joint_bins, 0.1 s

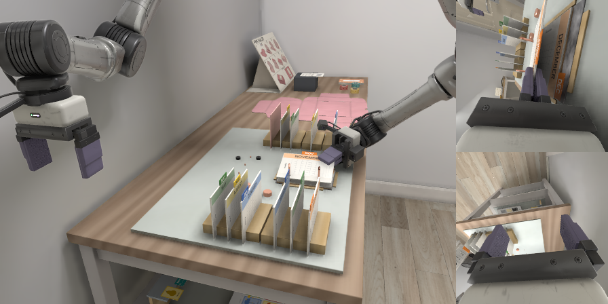R joints 35 15 -25 76 26 -103 20, 580 -222 1005, 0 0 -100, 0 -100 0, 94. L joints -1 38 -103 84 -104 -68 50, 90 136 823, 78 -58 -23, -28 1 -96, 3. Torso joints 641. Base. Camera 949 199 1224, -85 -34 -40, -34 94 -6

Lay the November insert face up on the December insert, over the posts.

128 128 128 128 128 128 128 255 128 128 128 128 128 128 128 43 128 128 128 128
